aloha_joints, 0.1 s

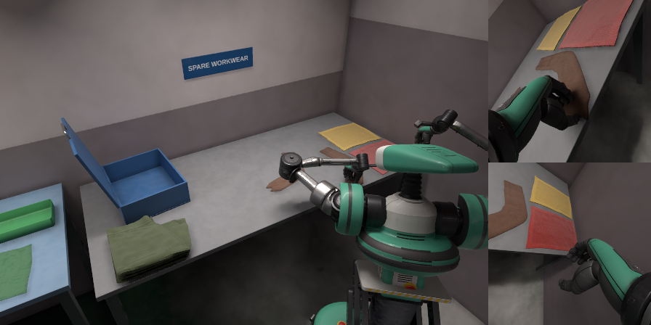R joints 133 49 -79 105 -96 89 -134, 566 -144 212, 0 -3 -100, 98 17 0, 48, tips 15 15 125, 21 79 126, 4 78 126, -13 79 121, -27 81 109. L joints 124 54 -99 130 57 -83 85, 524 130 16, 5 4 -100, -99 -10 -5, 30, tips 14 -21 125, 21 -66 125, 4 -65 125, -12 -63 122, -28 -67 109. Torso joints 91. Base. Camera -856 360 1003, 81 20 -55, 21 -98 -4
[2.158, 0.935, -1.730, 2.274, 0.998, -1.449, 1.478, 0.31, 0.014, -0.021, 0.125, 0.021, -0.066, 0.125, 0.004, -0.065, 0.125, -0.012, -0.063, 0.122, -0.028, -0.067, 0.109, 2.323, 0.857, -1.377, 1.836, -1.674, 1.556, -2.340, 0.50, 0.015, 0.015, 0.125, 0.021, 0.079, 0.126, 0.004, 0.078, 0.126, -0.013, 0.079, 0.121, -0.027, 0.081, 0.109, 0.091, 0.000, 0.000, 0.000]

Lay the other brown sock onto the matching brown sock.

[2.155, 0.935, -1.735, 2.275, 0.987, -1.447, 1.482, 0.19, 0.015, -0.028, 0.125, 0.021, -0.061, 0.125, 0.004, -0.060, 0.125, -0.012, -0.057, 0.122, -0.028, -0.061, 0.109, 2.323, 0.856, -1.377, 1.834, -1.674, 1.556, -2.341, 0.50, 0.015, 0.015, 0.125, 0.021, 0.079, 0.126, 0.004, 0.078, 0.126, -0.013, 0.079, 0.121, -0.027, 0.081, 0.109, 0.091, 0.000, 0.000, 0.000]
